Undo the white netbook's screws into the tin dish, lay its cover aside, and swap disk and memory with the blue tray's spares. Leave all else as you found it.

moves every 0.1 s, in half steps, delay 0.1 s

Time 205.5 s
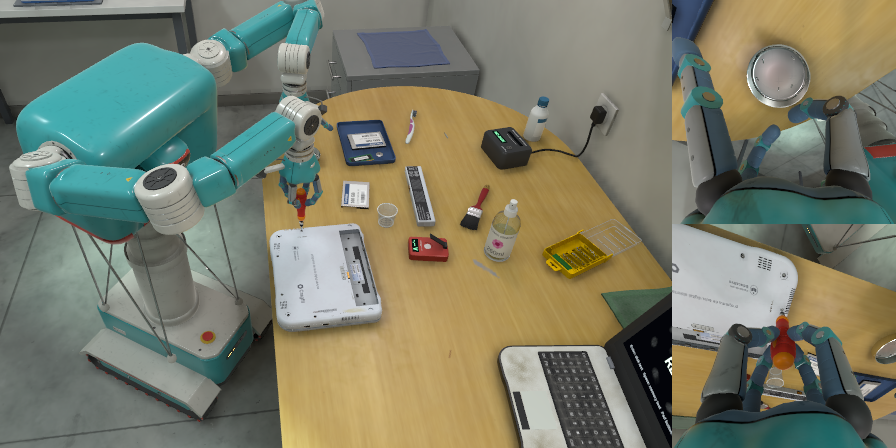C544 R491699475501600502547498588016t500485621i514500622m500514622r484500622e437655426 L485709554500600500514500401017t500515611i593500611m500485612r404500608e489654627

R500496500499618502500i461507464m505460462r539508466
R501496503499618502500i461507464m504460462r539508466
R502498501500618500500i461507464m504460462r539508466
R500498500500618500500i461507464m504460462r539508466
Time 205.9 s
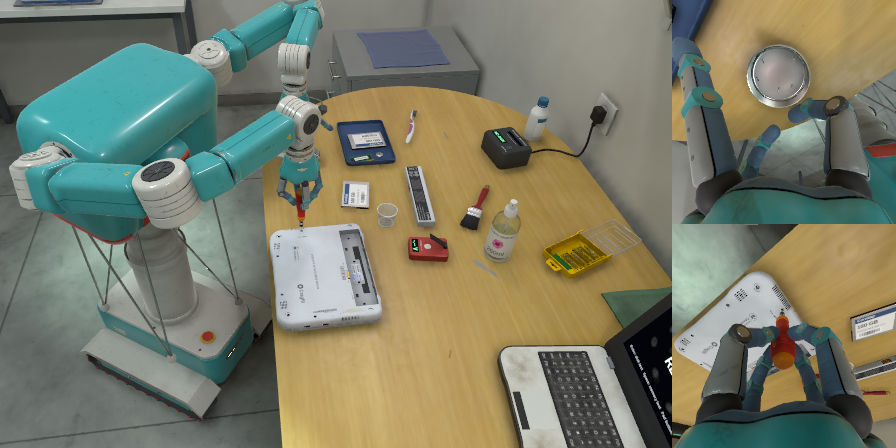C544 R492699475502600500598498521016t500485621i514500622m500515622r484500622e437652427 L485709554500600500514500401017t500515611i593500611m500485612r404500608e489654627

R498498499499618502500i461507464m504460462r539508466e497480507
R498496499499618502500i461507464m504460462r539508466
R499496497500618500500i461507464m504460462r539508466
R499498497500618500500t500529478i461507464m504460462r539508466
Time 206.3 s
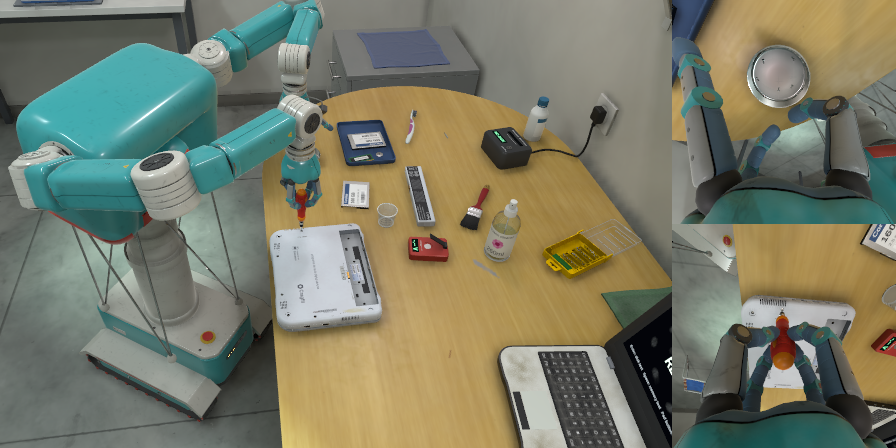C544 R492699475501600498579498439016t500485621i514500622m500515622r484500622e436649428 L485709554500600500514500401017t500515611i593500611m500485612r404500608e489654627

R498496499499618502500i461507464m504460462r539508466
R497496501499618502500i461507464m504460462r539508466e498482510
R498498499500604500500i461507464m504460461r539508466
R498496499498560499500i461507464m504460461r539508466
